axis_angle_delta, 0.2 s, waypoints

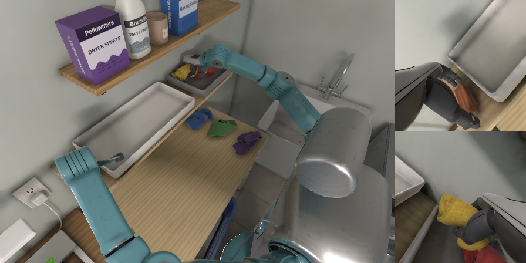R 738 -252 1209, 31 -3 -95, 94 -8 32, 2, tips 15 42 122, 16 60 124, 3 59 124. L 649 341 1194, 0 0 -100, -99 17 0, 83, tips 15 2 125, 21 -96 125, 4 -96 126. Base. Camera 205 432 1787, 37 -55 -75, -81 -58 3

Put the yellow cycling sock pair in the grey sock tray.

right position: 0.1 0.0 -0.9; rotation: 0.25 0.97 0.00 1.5; gripper: 0.0; thumb: 0.5 2.7 -1.4; index: 0.4 -2.0 -0.8; middle: 0.1 -1.0 -0.5
left position: 0.0 0.0 0.0; rotation: -0.37 -0.92 -0.12 0.1; gripper: 8.4; thumb: 0.0 0.0 0.0; index: 0.0 0.0 0.0; middle: 0.0 0.0 0.0
base: 0.0 0.0 0.0
